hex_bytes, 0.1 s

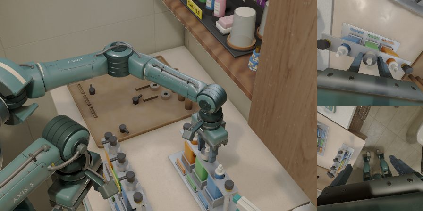R -161 710 472, 0 100 0, -39 0 -92, 110. L 123 921 802, 0 100 0, -50 0 86, 43. Base. Camera 1063, -1 67 74, 100 2 0

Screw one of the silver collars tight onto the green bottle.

8008008008008008000008007FF8007EF7F65949BF800800800
